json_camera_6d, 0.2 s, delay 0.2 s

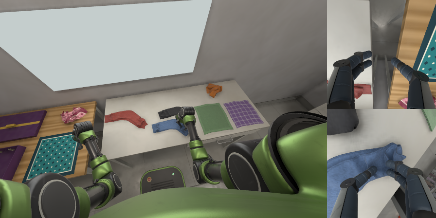R 163 151 939, 26 69 68, 73 33 -61, 19, tips 0 -18 145, 12 18 146, -12 18 147. L -523 238 819, 0 54 84, -99 13 -9, 42, tips 0 30 145, 12 -29 147, -12 -29 147. Base. Head -11 57. Camera 1701, 0 -54 -84
{"right": {"position": [0.163, 0.151, 0.939], "rotation": [0.639, -0.646, 0.417, 0.725, 0.326, -0.606], "gripper": 0.019, "thumb": [0.000, -0.018, 0.145], "index": [0.012, 0.018, 0.146], "middle": [-0.012, 0.018, 0.147]}, "left": {"position": [-0.523, 0.238, 0.819], "rotation": [0.155, 0.831, -0.534, -0.988, 0.128, -0.087], "gripper": 0.042, "thumb": [0.000, 0.030, 0.145], "index": [0.012, -0.029, 0.147], "middle": [-0.012, -0.029, 0.147]}, "base": [0.000, 0.000, 0.000], "head": [-0.188, 0.996]}

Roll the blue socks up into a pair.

{"right": {"position": [0.151, 0.133, 0.930], "rotation": [0.639, -0.646, 0.417, 0.746, 0.390, -0.540], "gripper": 0.019, "thumb": [0.000, -0.019, 0.145], "index": [0.012, 0.018, 0.146], "middle": [-0.012, 0.019, 0.147]}, "left": {"position": [-0.523, 0.239, 0.819], "rotation": [0.155, 0.831, -0.535, -0.988, 0.128, -0.087], "gripper": 0.042, "thumb": [0.000, 0.030, 0.145], "index": [0.012, -0.029, 0.147], "middle": [-0.012, -0.029, 0.147]}, "base": [0.000, 0.000, 0.000], "head": [-0.188, 0.996]}
